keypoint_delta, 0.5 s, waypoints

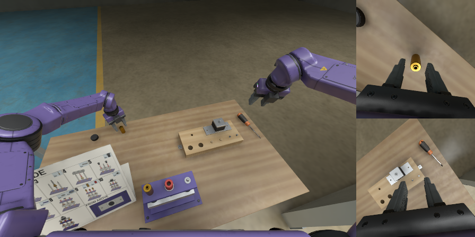R 331 389 419, 6 94 34, 99 0 -17, 38. L -340 642 479, 0 100 0, 74 0 67, 46. Base. Head 0 50. Camera 702, 0 77 64, 100 0 0

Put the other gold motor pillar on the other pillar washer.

R500500500 L500523500501500499501501499 B500500500
